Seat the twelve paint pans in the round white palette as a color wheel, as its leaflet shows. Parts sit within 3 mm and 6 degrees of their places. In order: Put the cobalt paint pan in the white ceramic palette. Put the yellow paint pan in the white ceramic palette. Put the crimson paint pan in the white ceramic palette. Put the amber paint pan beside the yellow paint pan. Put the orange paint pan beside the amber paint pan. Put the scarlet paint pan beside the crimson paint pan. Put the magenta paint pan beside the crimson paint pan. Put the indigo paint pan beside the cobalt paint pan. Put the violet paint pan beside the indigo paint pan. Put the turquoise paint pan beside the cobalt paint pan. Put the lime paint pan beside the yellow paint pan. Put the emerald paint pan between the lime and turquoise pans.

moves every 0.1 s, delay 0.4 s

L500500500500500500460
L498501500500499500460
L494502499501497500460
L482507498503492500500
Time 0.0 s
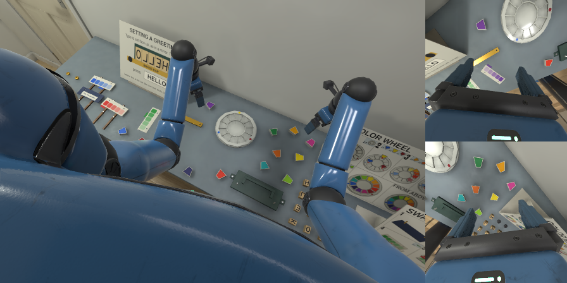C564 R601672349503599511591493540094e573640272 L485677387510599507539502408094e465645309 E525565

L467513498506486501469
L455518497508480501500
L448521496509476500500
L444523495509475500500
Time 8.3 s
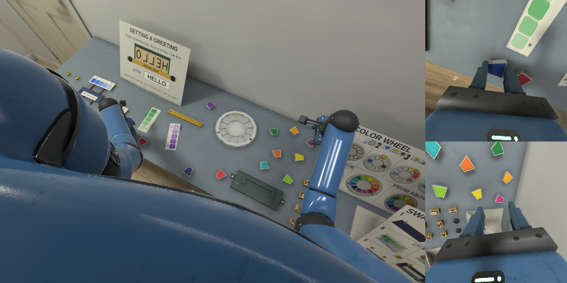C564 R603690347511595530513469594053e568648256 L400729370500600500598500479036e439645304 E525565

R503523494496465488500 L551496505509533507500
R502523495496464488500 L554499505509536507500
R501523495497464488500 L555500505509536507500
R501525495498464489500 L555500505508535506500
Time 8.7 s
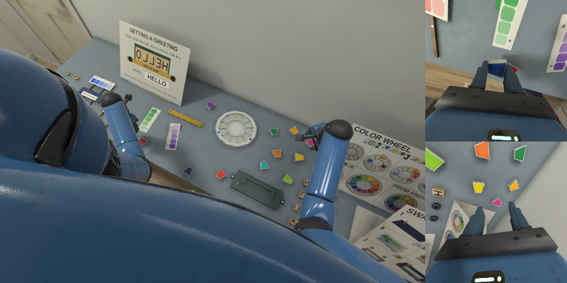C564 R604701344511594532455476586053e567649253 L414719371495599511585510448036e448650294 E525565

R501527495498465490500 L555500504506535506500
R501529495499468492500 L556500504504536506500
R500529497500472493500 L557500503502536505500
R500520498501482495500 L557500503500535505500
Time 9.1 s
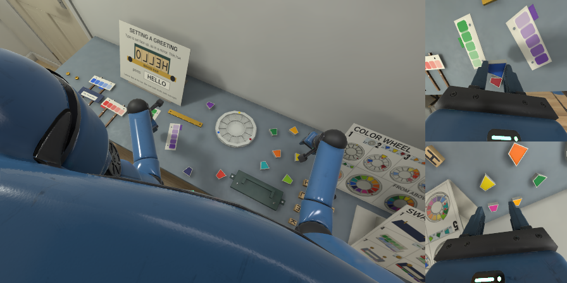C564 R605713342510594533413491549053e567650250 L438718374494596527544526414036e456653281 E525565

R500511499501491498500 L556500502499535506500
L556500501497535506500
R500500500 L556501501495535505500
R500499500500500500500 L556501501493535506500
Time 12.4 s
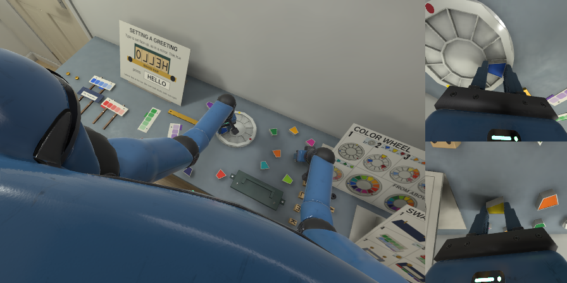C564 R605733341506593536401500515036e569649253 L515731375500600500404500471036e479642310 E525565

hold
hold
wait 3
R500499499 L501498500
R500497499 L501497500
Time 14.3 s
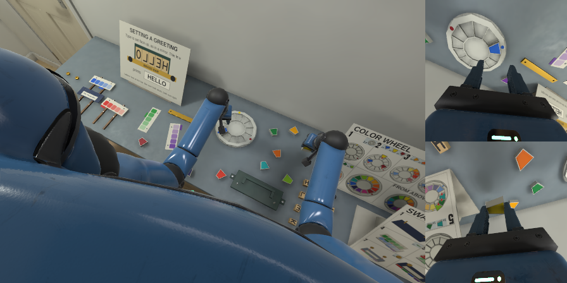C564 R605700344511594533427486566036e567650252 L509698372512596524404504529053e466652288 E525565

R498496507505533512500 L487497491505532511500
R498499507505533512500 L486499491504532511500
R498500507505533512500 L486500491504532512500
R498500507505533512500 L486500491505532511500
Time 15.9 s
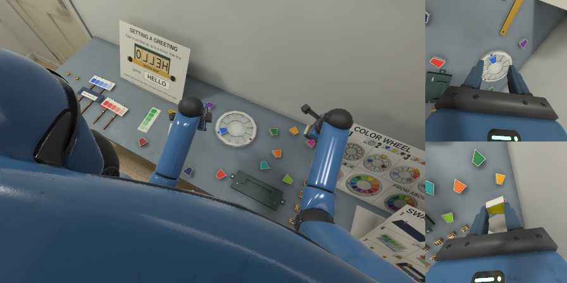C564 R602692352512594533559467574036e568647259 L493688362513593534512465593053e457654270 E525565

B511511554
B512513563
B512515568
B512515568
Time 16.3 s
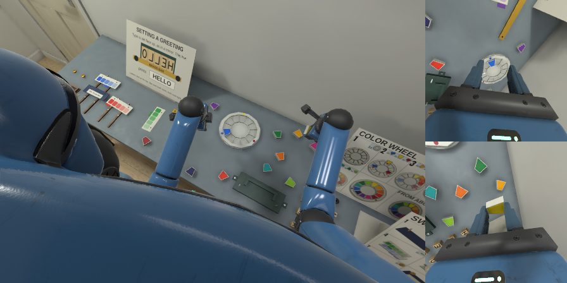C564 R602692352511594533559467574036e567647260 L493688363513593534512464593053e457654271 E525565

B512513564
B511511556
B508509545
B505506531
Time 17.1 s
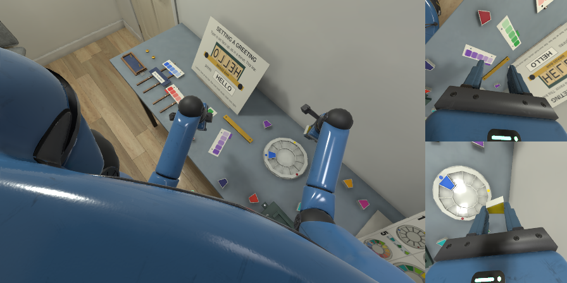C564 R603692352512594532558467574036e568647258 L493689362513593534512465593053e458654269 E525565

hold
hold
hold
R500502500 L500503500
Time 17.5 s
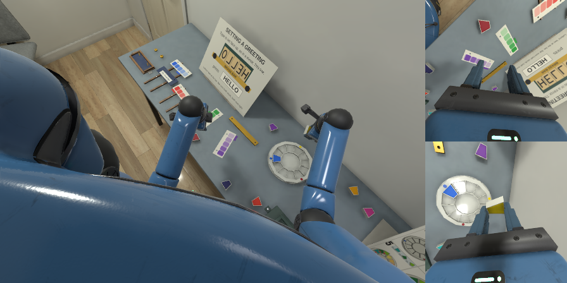C564 R602692352512594533559467574036e568647259 L493688362513593534512465593053e457654271 E525565

R500509499e500509500 L500509499e500509500
R500517499e500518500 L500516499e500518500
R500522500e500522500 L500522500e500522500
R500524501e500521500 L500524501e500521499
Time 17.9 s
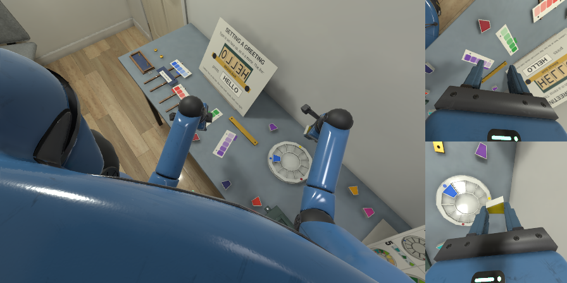C564 R603692352512594532558467574036e568647258 L493689362513593534512465593053e458654270 E525565

R500524500e500521500 L500523500e500520499
R500521500e500520499 L500522499e500520499
R500519500e500520500 L500520499e500520500
R500518499e500520500 L500518500e500520500
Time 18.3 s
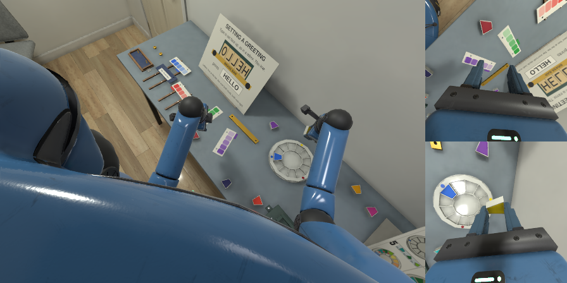C564 R602693352512594532559467574036e568647259 L493690362513593534512465593053e457654270 E525565

R500518499e500520500 L500518500e500520500
R500517500e500520500 L500517500e500520501
R500511500e500518501 L500511500e501518501
R500504500 L500504500
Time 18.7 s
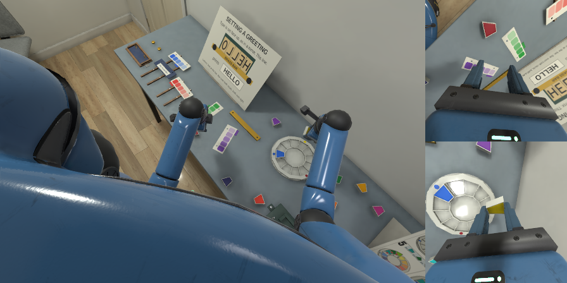C564 R602693352512594532558467574036e568647258 L493690362513593534512465593053e457654270 E525565

R500500500
hold
hold
hold
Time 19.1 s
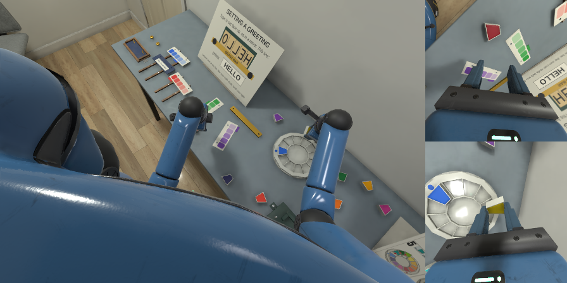C564 R602691352512594532558467574036e568647258 L493688362513593534512465593053e457654270 E525565

E488496
E462488
E433479
E416473
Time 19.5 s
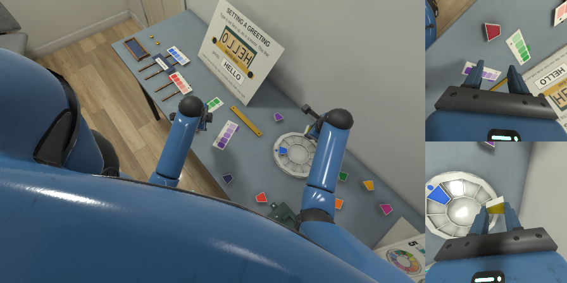C564 R602692352512594533558467574036e568647259 L493688362513593534512465593053e457654270 E525565

E419474
E443482
hold
hold
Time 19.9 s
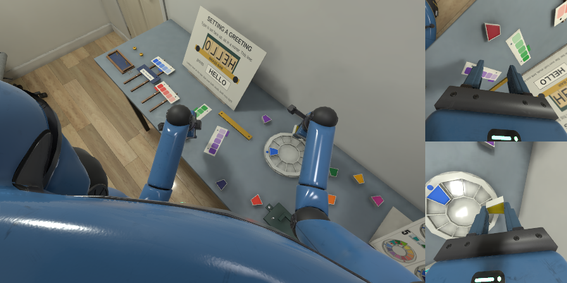C560 R574693371504594534540467586036e561648272 L465689356505593536490465593053e451655258 E511561

hold
hold
hold
hold
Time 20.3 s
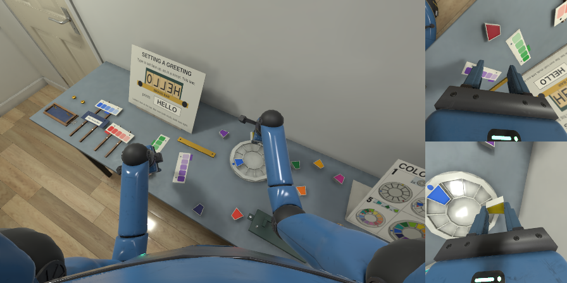C557 R546693381497594534523467592036e553649282 L442690346498593536473465589053e448656247 E500557

L498500500499499499500
L496502499499498497500
L491504499497495493500
L485507498495492490500
L481511498493490488500
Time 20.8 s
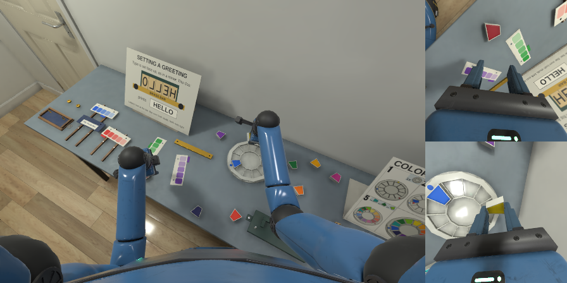C557 R546693382497594534522467592036e553649282 L441690345498594535471466589053e448656247 E500557

L479515498491488486500
L481518498490489485500
L484519498491491486500
L490514498494494490500
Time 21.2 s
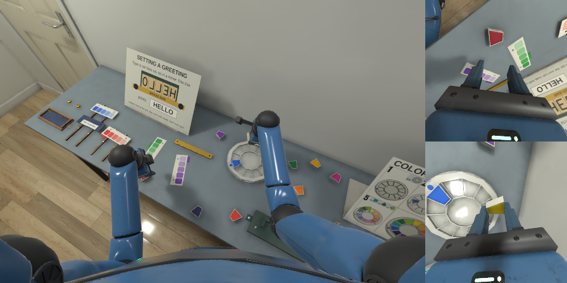C557 R546693382497594534522467592036e553649282 L436694345508595529458477587053e447656251 E500557

L495508499496497495500
L498503499498499498500
hold
hold
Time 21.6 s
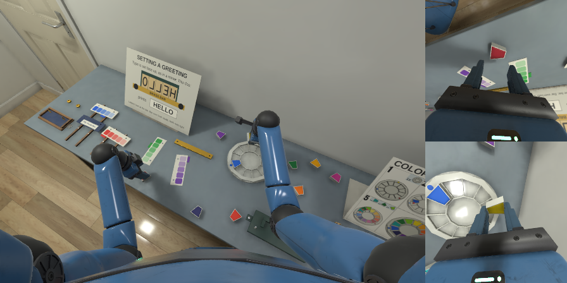C557 R546693382497594534522467592036e553649282 L429702344525595519443499582053e444655258 E500557

hold
L500502501
L500505501
L501510501
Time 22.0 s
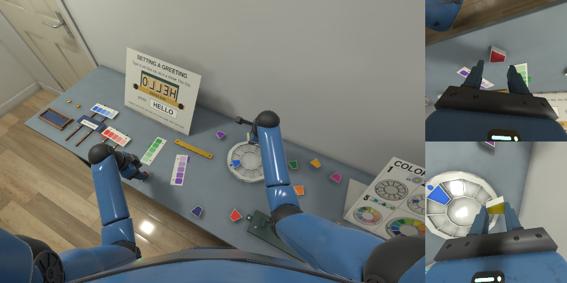C557 R546693382497594534522467592036e553649282 L428702344526595518442500582053e443655260 E500557

L501514501
L500515501500499500500
L499515500501499500473
L500511500
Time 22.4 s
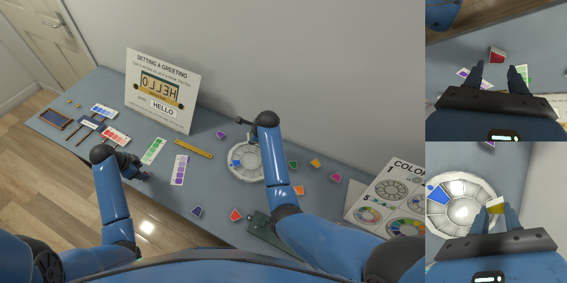C557 R546693382497594534522467592036e553649282 L429705344526595518442500582053e443655260 E500557

L500506500500500500500
L500502500
hold
hold
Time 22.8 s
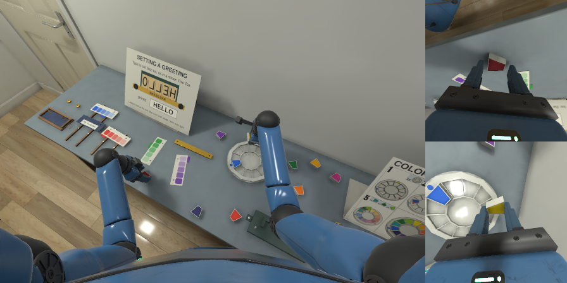C557 R546693382497594534522467592036e553649282 L429711344526595519442500581053e443655259 E500557

hold
hold
hold
R500500499499500499500 L500496500
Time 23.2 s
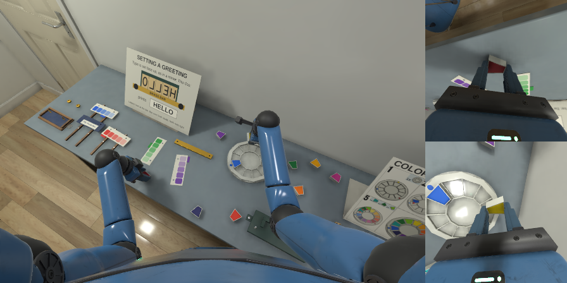C557 R546693382497594534522467592036e553649282 L429711345526595518442500581036e443655260 E500557

R500500499498500498500 L500491500
R501501499497501497500 L499479500501500501500
R502502499495501496500 L498468500501500503500
R501503499495501496500 L495463500504499509500
R501503499496501496500 L491464501507499515500
R501503499496501496500 L487473502507500516500
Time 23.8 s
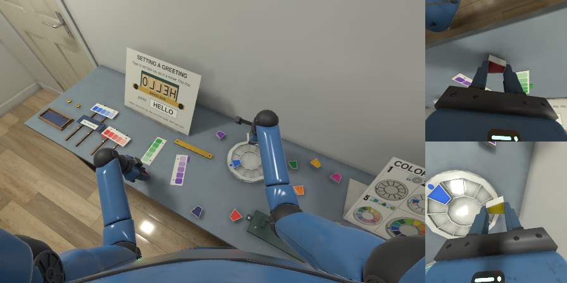C557 R546694381500595532522469593036e553648284 L428707345525595519442499581036e443655259 E500557

R502503499494501495500 L486485502506500515500
R503506498490502491500 L486494502505501511500
R503509497486502488500 L487498501503502508500
R503513496484502485500 L488500501502501507500
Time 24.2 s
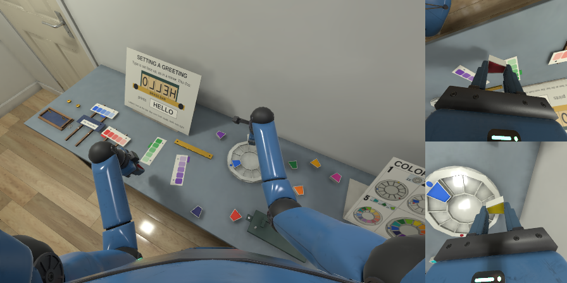C557 R546695381506597525522474594036e551647287 L424692345507596527443481580036e445655256 E500557

R504515496483503484500 L490500501503501506500
R503512496487502488500 L493499500503501504500
R501506497493501494500 L496499500502500503500
R501503498497501498500
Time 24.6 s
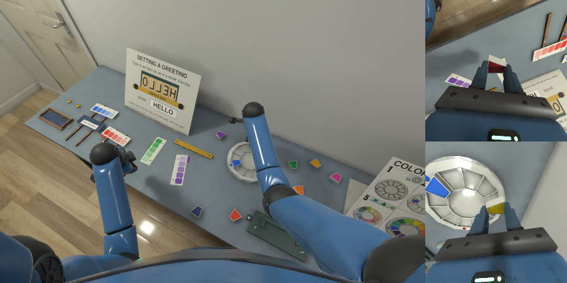C557 R548700380524597505521490597036e547640298 L419690346493594532448469580036e446656253 E500557

R501500499499500499500
hold
hold
R500502500
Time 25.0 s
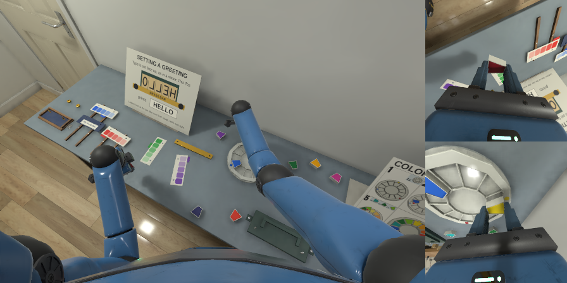C557 R549704379536593491523500597036e544633307 L417690346489593535450464579036e447656252 E500557

R501505501
R502507501
R501508500
R501507499
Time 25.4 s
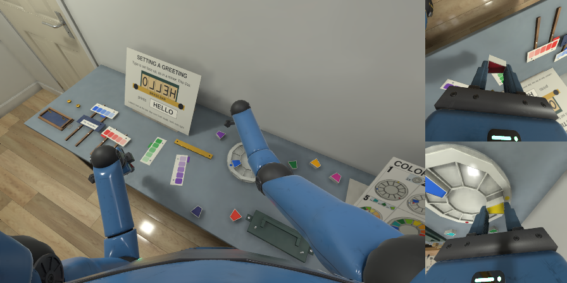C557 R549704379536593491523500597036e544633307 L417690346489593535450464579036e447656251 E500557

R501505500
R500503500
R499504499
R500503500
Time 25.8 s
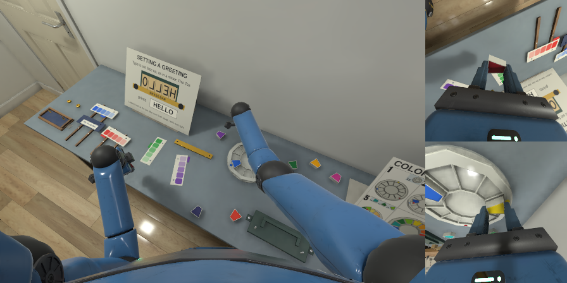C557 R549707379536593491523500597036e544632308 L417690346489593535450464579036e447656251 E500557

hold
R501501500
hold
hold
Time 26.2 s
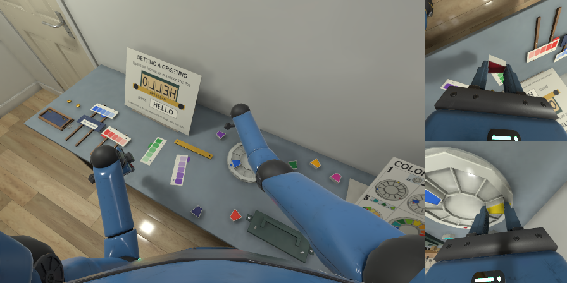C557 R549709379536593491523500597036e543632309 L417690346489593535450464579036e447656252 E500557

R501501500500501500517
hold
hold
hold
hold
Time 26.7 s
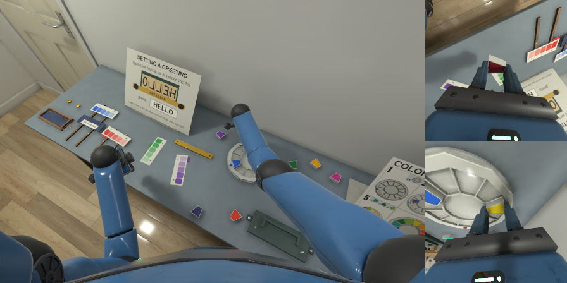C557 R549709379536593491523500597036e544631309 L417690346489593535450464579036e447656252 E500557

hold
R500497500 L502500500
R500493500 L506500500
R500485500500499501500 L518500500500499498500
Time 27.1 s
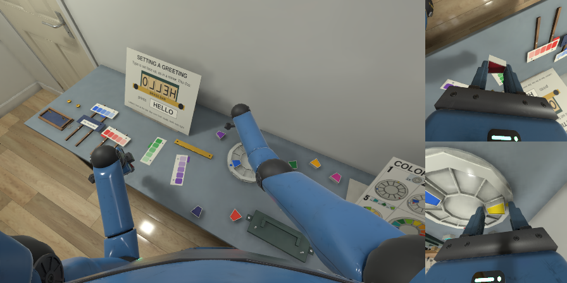C557 R549709379536593491523500597053e544631309 L417690346489593535450464579036e447656252 E500557

R501475499500498501500 L535501501499498496500
R505474498501492502500 L550502502499498495500
R510482498501484505500 L560502503500498494500
R515491497500475507500 L565502503500498492500
R518497496501467507500 L566502503500499491500
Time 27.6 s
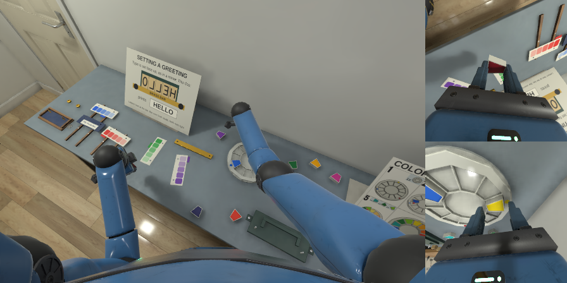C557 R549704379535593492522500597053e544634306 L423691346491593535448466578036e447656250 E500557

R520500496502464506500 L566502503499499491500
R521500496502463505500 L566502503499498491500
R521500496503462502500 L566502503499498491500
R522500495503462499500 L566502503498498492500
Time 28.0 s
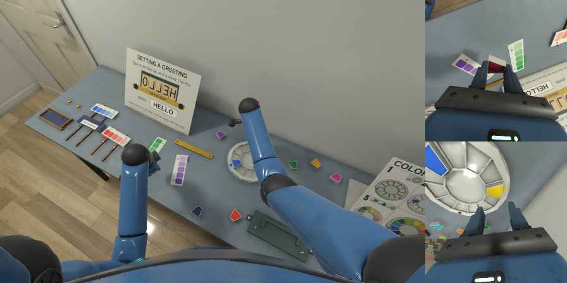C557 R554697378528596502493500600053e550642296 L449692347498594534443471577036e448656250 E500557

R522500494502463497500 L565502503498498493500
R522500494501463495500 L565502503498498493500
R522500494500463493500 L565502503497498494500
R523500494500464492500 L565502503497497495500
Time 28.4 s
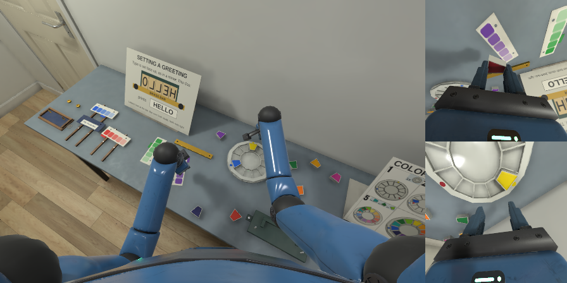C557 R563697376516597519440494580053e556648284 L478693349508594532438480575036e451655256 E500557

R523500493499464490500 L565502503497497495500
R523499494498464489500 L565502503497498496500
R523500493497464488500 L565503503497498497500
R523500493496465487500 L565505503497497497500
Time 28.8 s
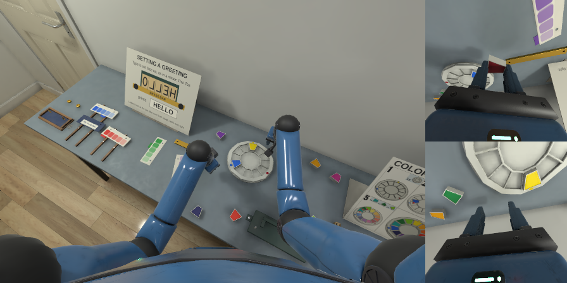C557 R575697373510595529404501528053e559651278 L510695350515595529433489573036e459653266 E500557

R524500492495465486500 L561509502497497496500
R524500492494465485500 L554514502498498496500
R524500492493465485500 L541514502499499497500
R524499492491466485500 L524510501499499498500
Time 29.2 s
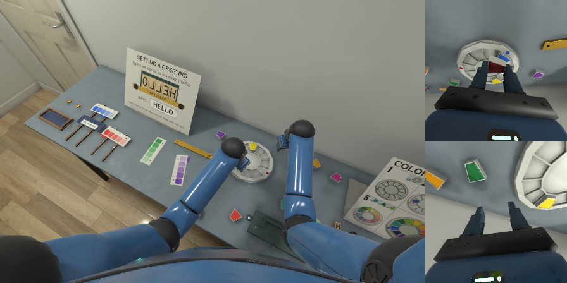C557 R585697370510595530405519474053e562651275 L539697351518595525429495571036e474647277 E500557

R524499492491466485500 L510505501
R523499492490465485500 L502501501
R523499492489465485500
R524499492489466485500
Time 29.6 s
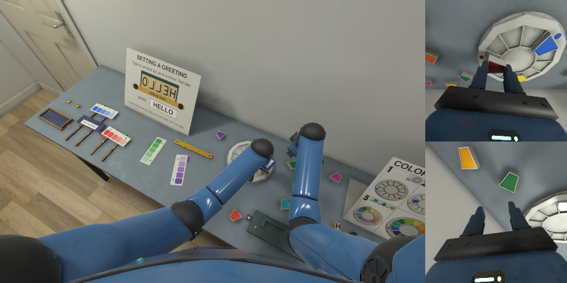C557 R594697367515595528433531432053e563651275 L556702352521595523428499569036e486639284 E500557

R525501492489466486500
R524503492488466487500
R522506492488468488500
R520510494490471489500
